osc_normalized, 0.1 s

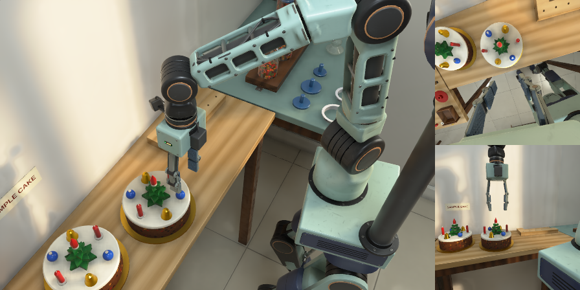R 380 167 236, 1 1 -100, -22 -97 -1, 61. Camera 130 708 1018, 20 -63 -75, -95 -31 1

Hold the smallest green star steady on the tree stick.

[-0.013, 0.003, 0.004, 0.000, 0.000, 0.000, 0.12]
